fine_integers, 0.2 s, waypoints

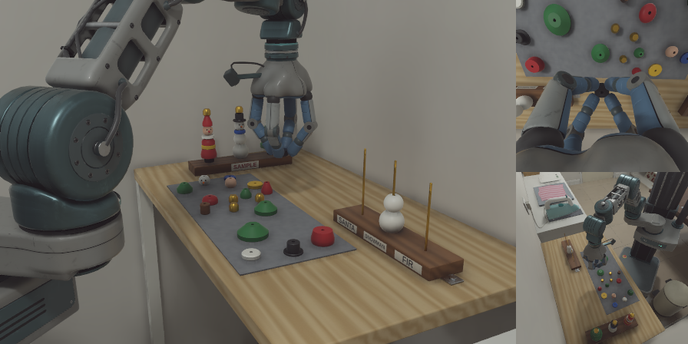R 574 -208 127, 0 0 -100, 100 10 0, 19, tips 0 -19 157, 19 0 158, 0 19 158, -19 0 158. Camera -289 -586 370, 85 43 -30, 44 -90 -2
57381,-20751,12652,21124,23244,72,1939,0,-1932,15679,1899,0,15753,0,1907,15755,-1935,0,15765

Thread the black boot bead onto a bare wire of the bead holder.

56902,-25986,14642,21117,23238,10,453,0,-1450,15535,1071,0,15359,0,1078,15384,-1100,0,15377
